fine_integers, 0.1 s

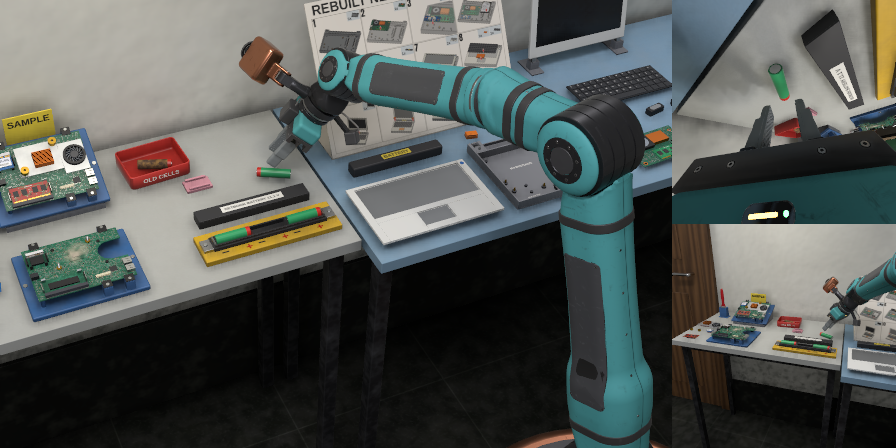R 833 -169 56, 50 27 -82, -48 88 0, 32. Camera -94 1209 1351, 37 -65 -66, -85 -52 4
83301,-16915,5608,-6314,24683,1926,3169

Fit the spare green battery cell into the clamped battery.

83735,-16629,3749,-6284,24677,1917,3169
